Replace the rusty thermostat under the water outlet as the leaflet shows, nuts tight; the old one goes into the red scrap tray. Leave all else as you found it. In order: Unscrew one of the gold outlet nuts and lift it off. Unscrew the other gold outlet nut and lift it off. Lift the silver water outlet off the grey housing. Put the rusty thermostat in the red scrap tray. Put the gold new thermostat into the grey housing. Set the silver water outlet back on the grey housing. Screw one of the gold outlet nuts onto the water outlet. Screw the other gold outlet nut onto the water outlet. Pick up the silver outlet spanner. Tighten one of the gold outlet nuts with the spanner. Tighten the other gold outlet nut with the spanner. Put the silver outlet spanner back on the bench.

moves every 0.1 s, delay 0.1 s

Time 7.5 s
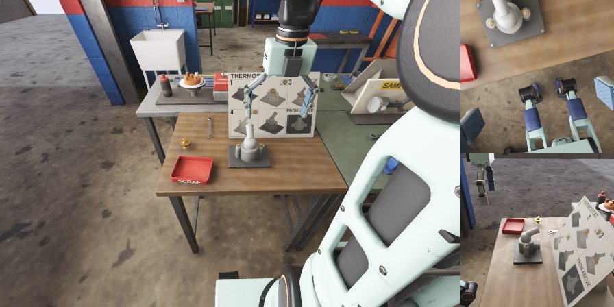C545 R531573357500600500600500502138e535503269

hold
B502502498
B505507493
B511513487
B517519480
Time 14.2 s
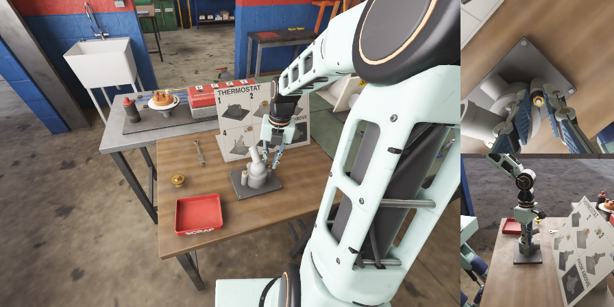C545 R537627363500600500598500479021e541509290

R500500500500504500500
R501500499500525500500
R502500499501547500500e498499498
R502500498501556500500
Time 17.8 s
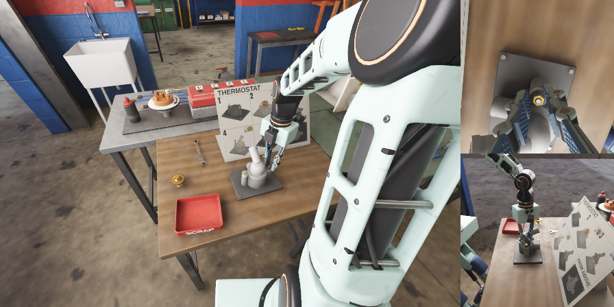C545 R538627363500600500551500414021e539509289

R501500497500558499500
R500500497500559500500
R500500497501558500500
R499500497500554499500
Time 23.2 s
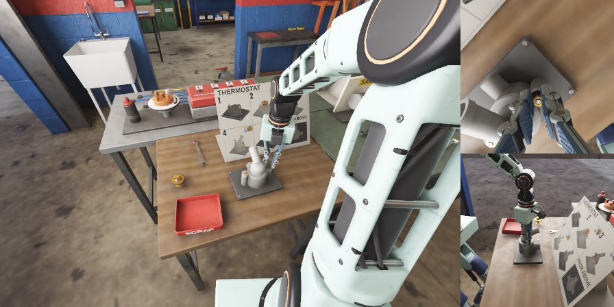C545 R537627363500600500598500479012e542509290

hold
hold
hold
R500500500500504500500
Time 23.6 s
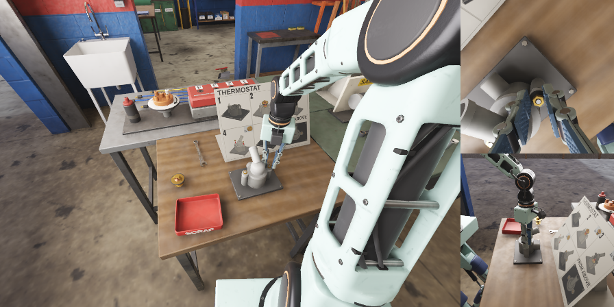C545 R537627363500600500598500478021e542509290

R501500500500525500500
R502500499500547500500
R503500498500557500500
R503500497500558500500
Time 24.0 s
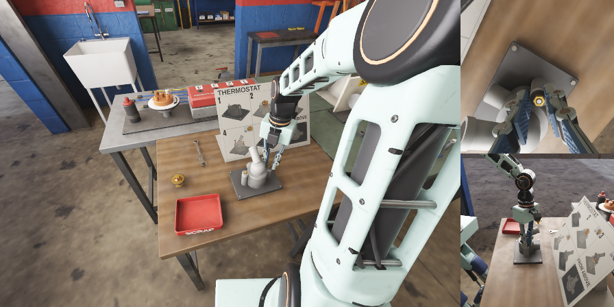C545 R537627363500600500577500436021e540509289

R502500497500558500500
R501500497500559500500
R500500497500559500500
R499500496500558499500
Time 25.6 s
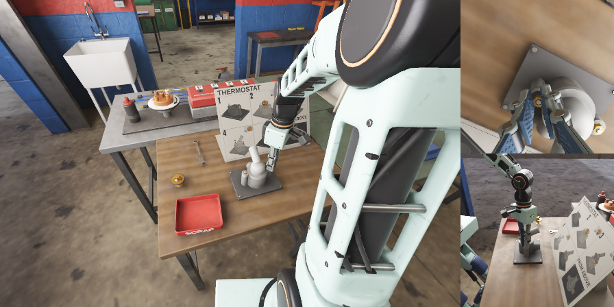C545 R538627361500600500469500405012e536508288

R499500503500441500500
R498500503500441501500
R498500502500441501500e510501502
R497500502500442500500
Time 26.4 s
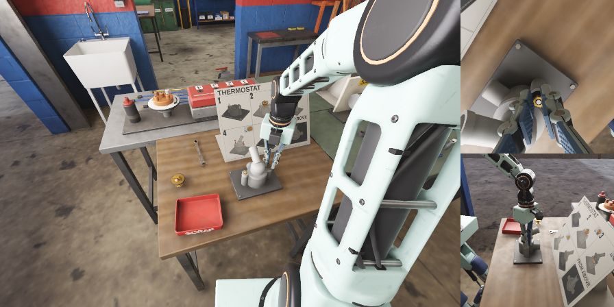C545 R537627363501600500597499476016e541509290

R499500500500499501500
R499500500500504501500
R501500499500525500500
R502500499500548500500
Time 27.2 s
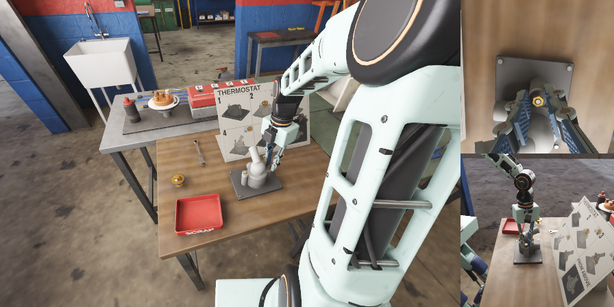C545 R538627362500600500532500405021e538509289

R500500497501559500500
R499500497500558500500
R499500497500555500500
R499500498500547500479
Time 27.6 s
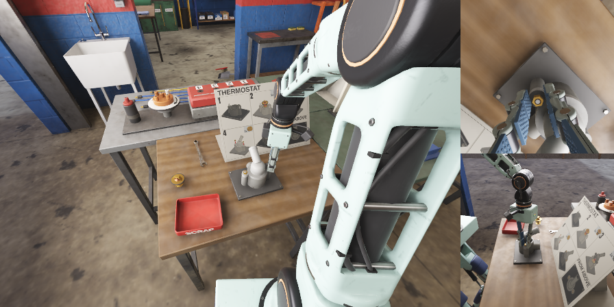C545 R538627361500600500457500410021e535508288

R499500499500527499500
R499500500500509500500
hold
R500500499500500500500
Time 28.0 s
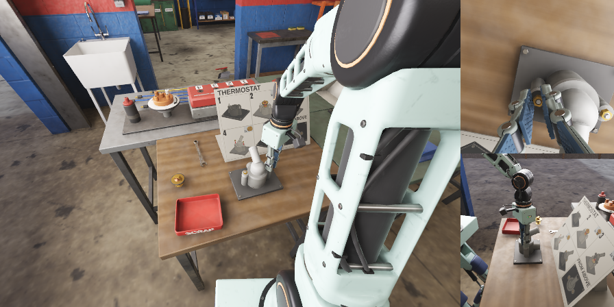C545 R537627361500600500429500430013e534508288

hold
R500500499500496500500
R501500500500475500500e506501501
R501500502499452500500
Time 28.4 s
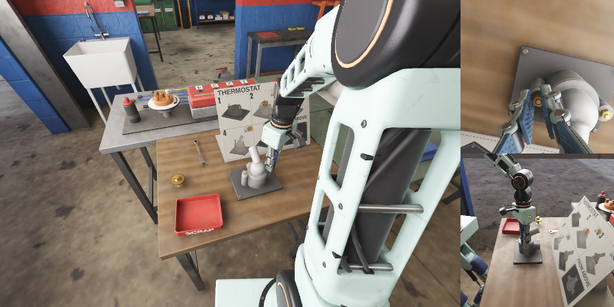C545 R537627361500600500434500425012e535508288

R501500502499442500500
R500500503500441500500
R500500503500441500500
R499500503500440500500
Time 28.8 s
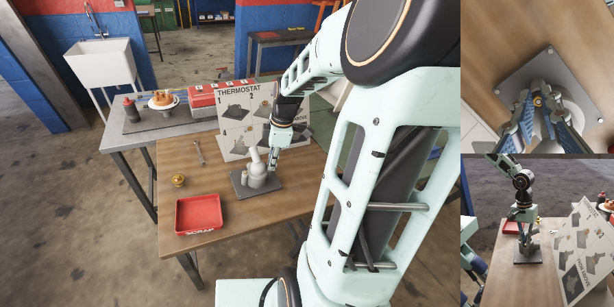C545 R538627362500600500524500403012e538509289

R498500503500441500500
R498500502499442500500
R497500502499446501500
R497500501500453501510
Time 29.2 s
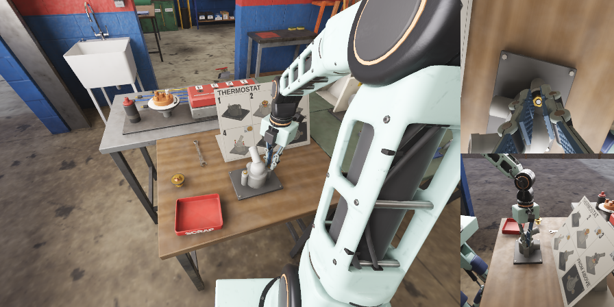C545 R537627363500600500590500455012e540509290

R498500500500473500509
R499500500500491500500
hold
R500500500500504500500
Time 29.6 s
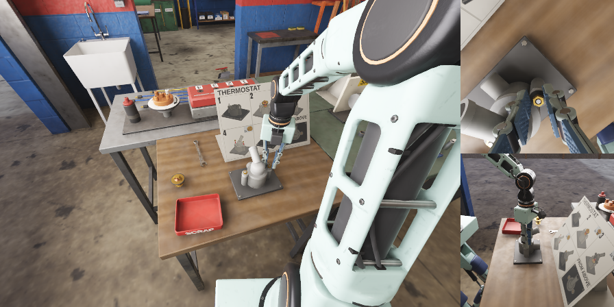C545 R537627363500600500598500479021e541509290

R501500500500525500500
R502500499500547500500
R503500498500557500500
R503500497500558500500e497499498
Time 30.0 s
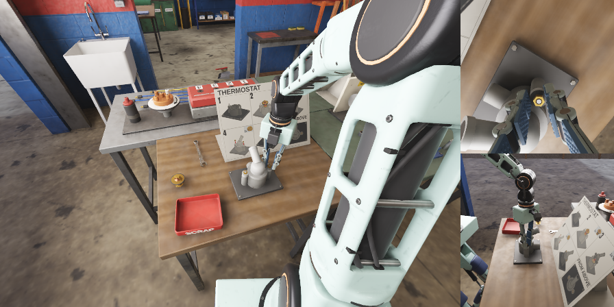C545 R537627363500600500577500436021e539509290

R502500497500559500500
R501500497500559499500
R500500497500560499500
R499500497501557500500
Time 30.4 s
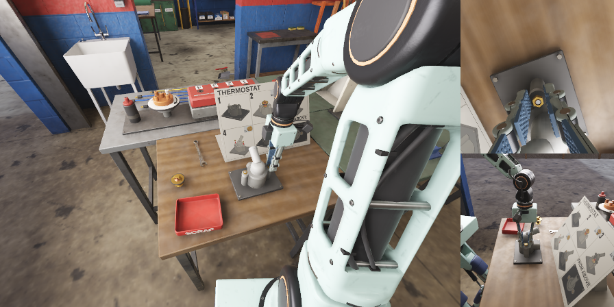C545 R538627362500600500487500401021e537508289

R499500497501553500500
R499500497500547500479
R499500499500528500500
R500500500500509500500
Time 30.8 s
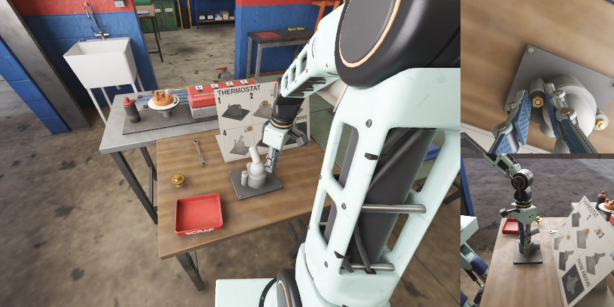C545 R537627361500600500431500428018e534508288

hold
hold
hold
hold
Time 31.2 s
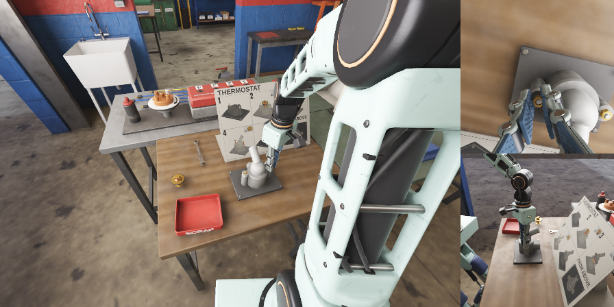C545 R537627361500600500429500430012e534508288

hold
R500500501500476500500
R501500502500451500500
R501500503500441500500
R500500503500440500500
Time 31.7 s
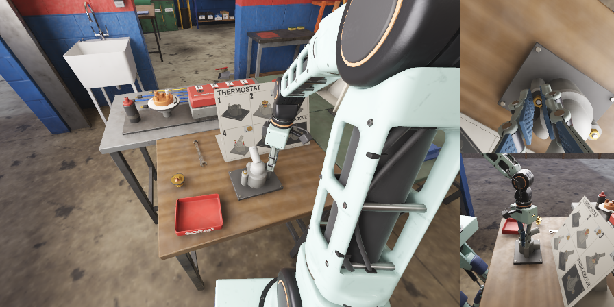C545 R538627362500600500491500400012e536508288

R499500503500442500500
R499500503500442500500
R498500503499441500500e510501502
R497500502499442500500
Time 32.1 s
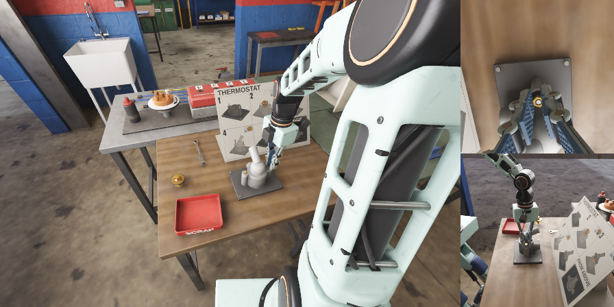C545 R537627363501600500572500430012e539509289

R497500501500446501500
R497500501500454501510
R498500500500472500509
hold
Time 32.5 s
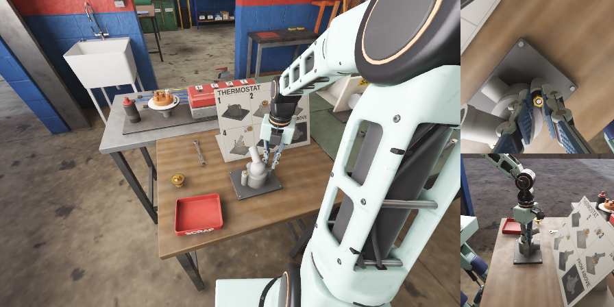C545 R537627364501600501598500479021e541509289

hold
R500500499499505501500
R501500499499525501500
R502500499500547500500
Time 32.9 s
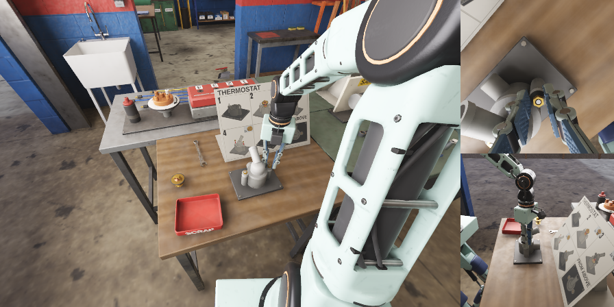C545 R537627363500600500589500455021e541509290

R502500498501557499500
R502500497500559500500
R502500497500560500500
R502500497500558500500
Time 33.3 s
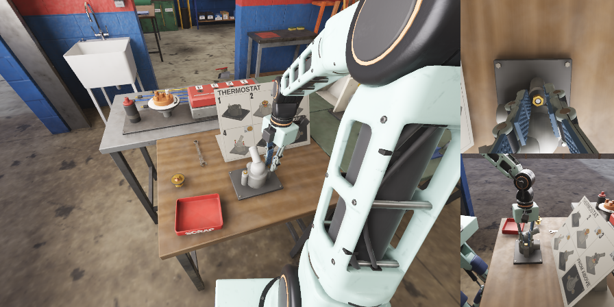C545 R538627362500600500531500405021e538509289

R500500497500559499500
R499500497500558499500
R499500497500554500500
R499500498501546500479
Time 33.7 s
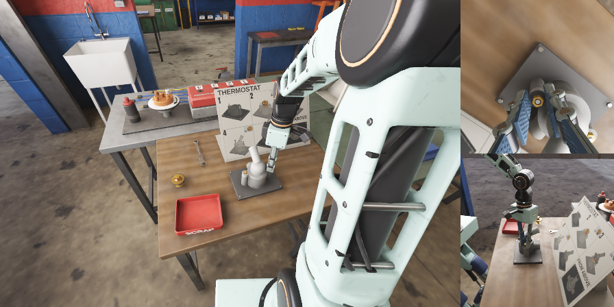C545 R538627361500600500441500419021e535508288

R499500499500528500500
R500500499500509500500
R500500499
R500500499500496500500
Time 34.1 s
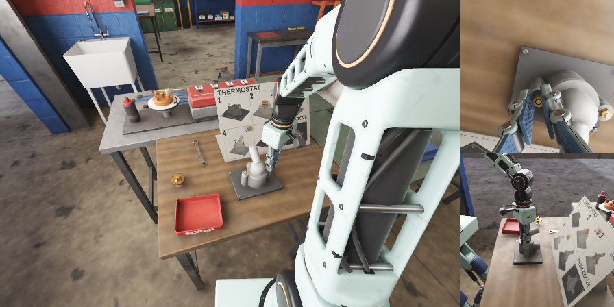C545 R537627361500600500429500429012e534508288

R501500500499475500500
R501500501499453500500
R501500502500443500500
R501500503500440500500e510501502
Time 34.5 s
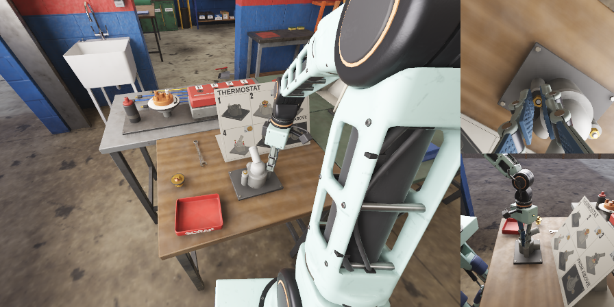C545 R538627362500600500479500402012e536508288

R500500503500440500500
R499500503500441500500
R498500503499441500500
R498500502499441500500
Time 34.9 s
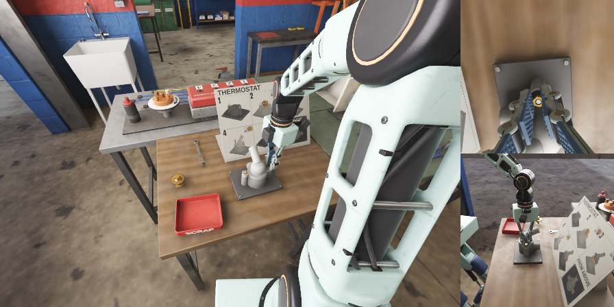C545 R537627363500600500571500430012e539509289

R497500502500445500500
R497500501500453501510
R498500501500473501509
R499500500500491500500
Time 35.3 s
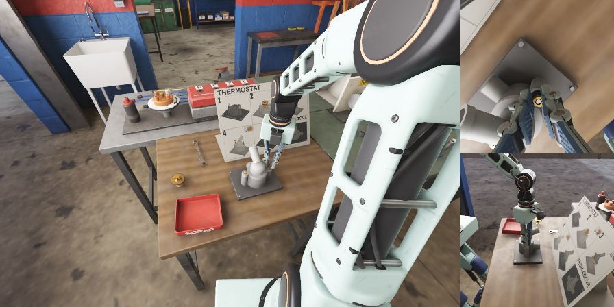C545 R537627363500600500597500478020e541509290

hold
R500500500500504500500
R501500499500525500500
R502500499500547500500
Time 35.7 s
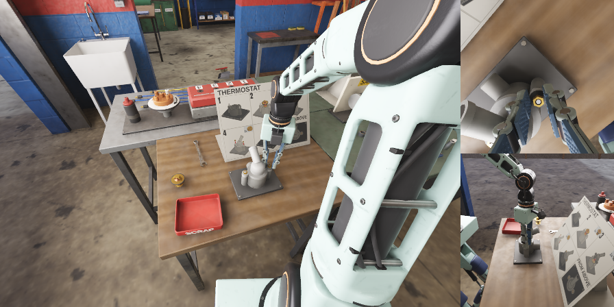C545 R537627363500600500589500455021e541509290

R502500498500557500500
R503500498500559500500
R502500497500560500500
R501500497500559499500
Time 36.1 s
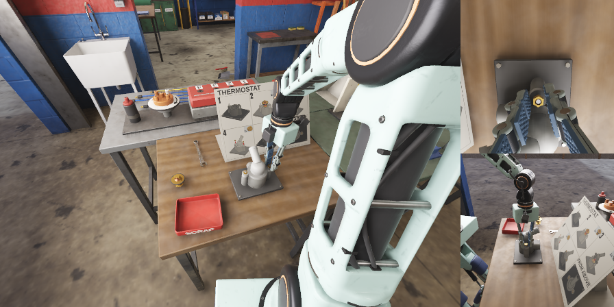C545 R538627362500600500531500405021e538509289

R500500497500559499500
R499500496501558500500
R499500497501554500500
R499500498500547500479e499499499
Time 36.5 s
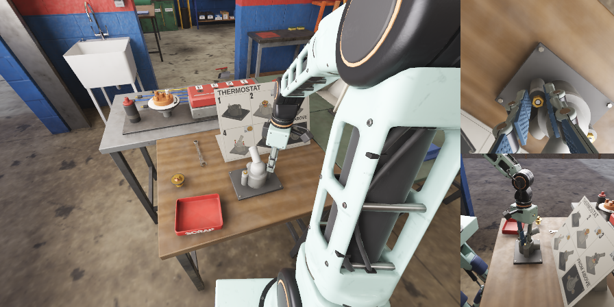C545 R537627361500600500441500419021e535508288

R499500499499528500500
hold
hold
R500500500500496500500
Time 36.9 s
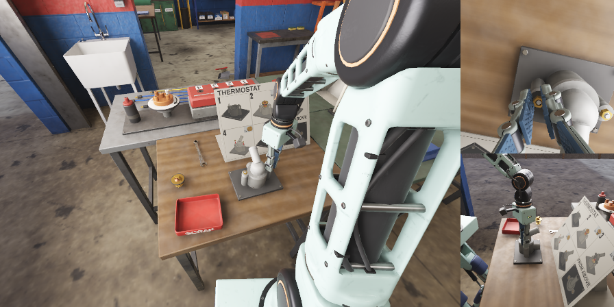C545 R537627361500600500429500429012e535508288

R500500501500475500500
R501500502500453500500
R500500503500443500500
R500500503500441500500
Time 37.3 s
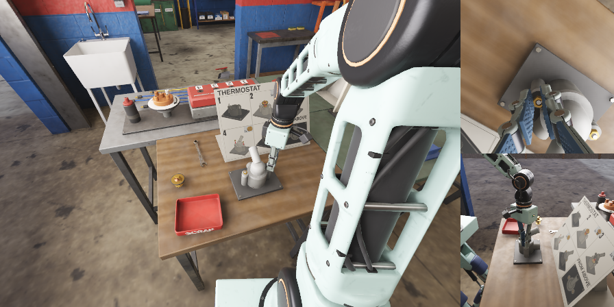C545 R538627362500600500479500402012e536508288

R499500503500440501500
R498500503500441501500
R497500502500441500500
R497500502500442500500
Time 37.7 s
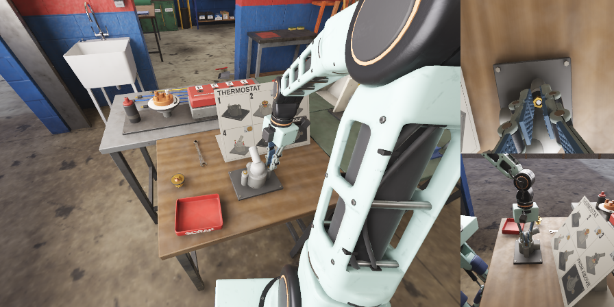C545 R537627363501600500572500430012e539509289

R497500501499446501500
R497500501499453500510
R498500500500472500509
R499500500500491501500
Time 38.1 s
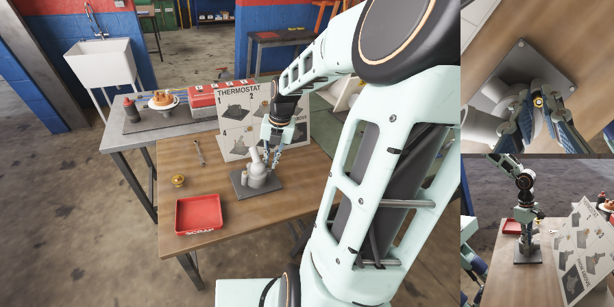C545 R537627364501600500597500477021e541509290

hold
R500500499500504500500
R501500498500525500500
R502500498500547500500
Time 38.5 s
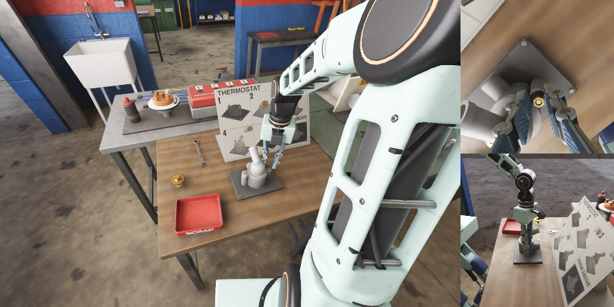C545 R537627363500600500593500463021e540509290

R502500499500557500500
R502500498500558500500
R502500497500559500500
R502499497500559499500
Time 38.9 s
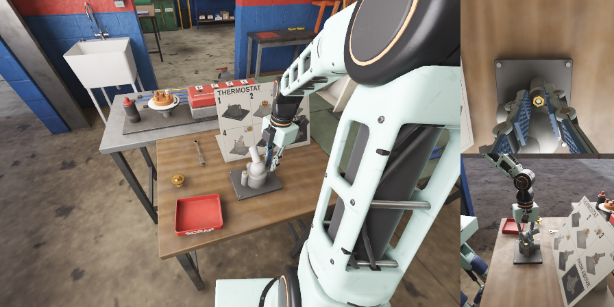C545 R538627362500600500531500405021e537509289

R500500497500558499500e497499497
R499500496500558500500
R499500497500555500500
R499500498500546500479
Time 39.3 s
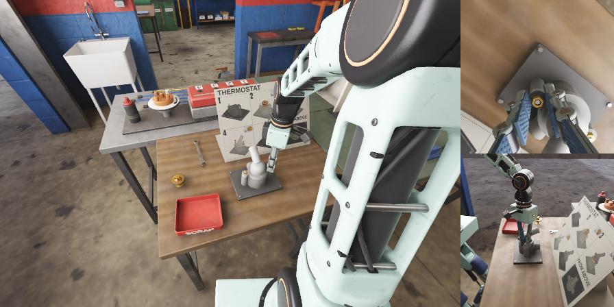C545 R538627361500600500448500414021e535508288

R499500499500528500500
hold
R500500500500501499500
hold
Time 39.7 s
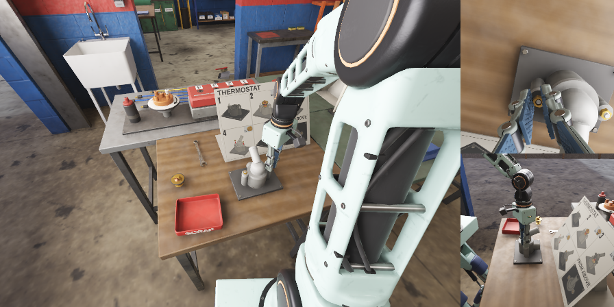C545 R537627361500600500429500430012e535508288

hold
hold
hold
R501500501500475501500
R501500502500450501500
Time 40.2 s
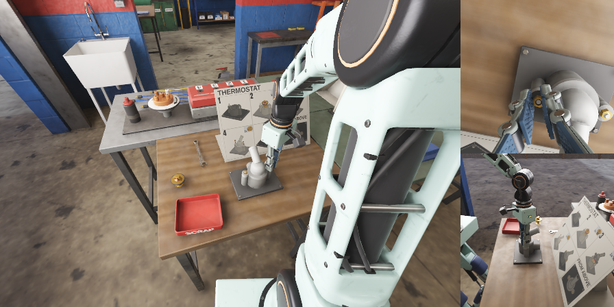C545 R538627361500600500440500420012e535508288

R501500503500442500500
R500500503500441500500
R499500503500441500500
R499500503500441500500
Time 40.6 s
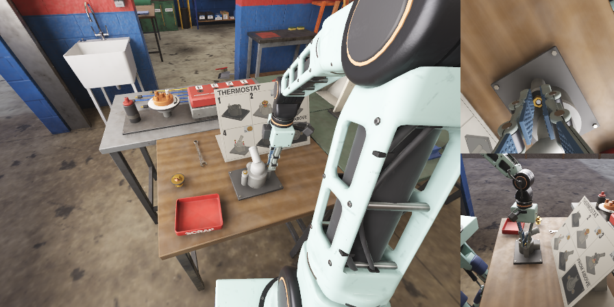C545 R538627362500600500534500406012e537508289

R498500503499441500500
R497500502499441500500
R497500501500446501500
R497500501500454501510
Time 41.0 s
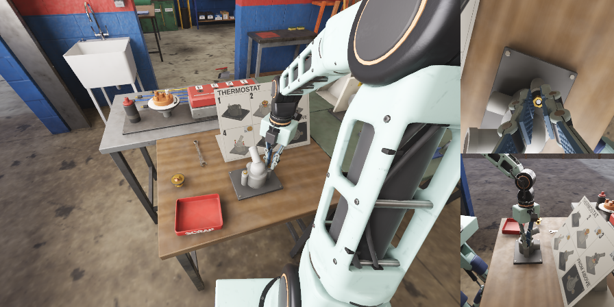C545 R537627363500600500593500463012e540509289

R498500500500473500509
R499500500500491500500
hold
R500500500500504500500
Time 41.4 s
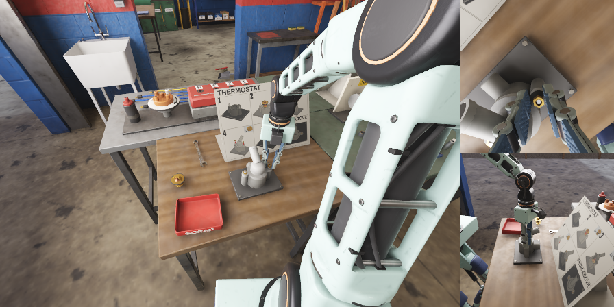C545 R537627364500600500598500479021e540509290

R501500499500525500500
R502500499500547500500
R503500498500557500500
R503499498500559500500e497499498
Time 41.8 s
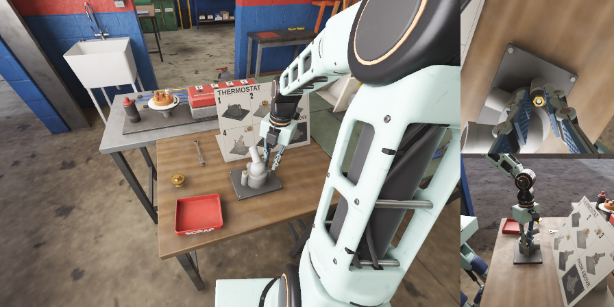C545 R538627363500600500561500421021e539509289

R502499497500559500500
R501500497500559500500
R500500496501558500500
R499500496500558499500
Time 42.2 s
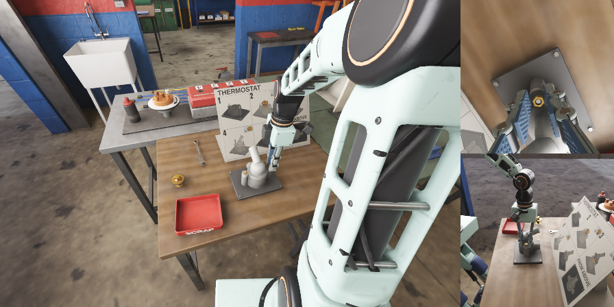C545 R538626361500600500477500403021e537508288

R499500497500554499500
R499500499500547500479
R499500499500528500500
R500500499500510500500
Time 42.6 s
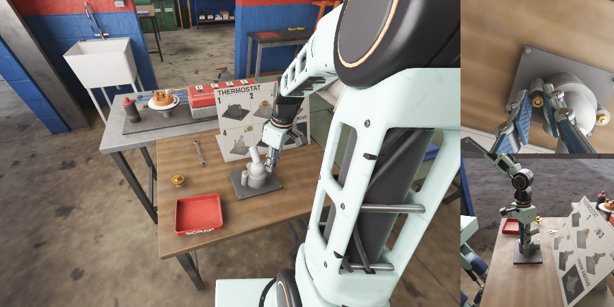C545 R537626361500600500429500430013e534508288

hold
R500500500500496500500
R500500501500475500500
R501500502500452500500
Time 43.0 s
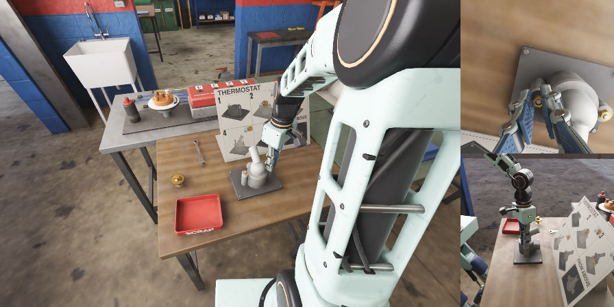C545 R538626361500600500449500414012e535508288

R501500503500443500500
R500500503500442500500
R499500503500441500500
R499500503499441501500
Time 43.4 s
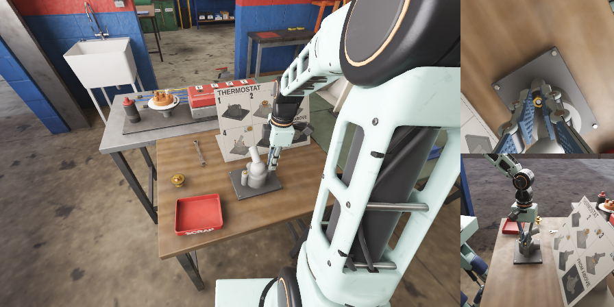C545 R538626363500600500534500406012e537508288

R498500503499441501500
R497500502500441500500e510501502
R497500501500445500500
R497500501500454501510
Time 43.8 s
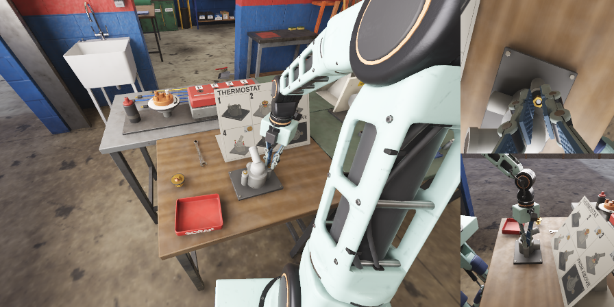C545 R537626363501600500589500455012e540509289

R498500500500472501509
hold
hold
R500501500499504500500
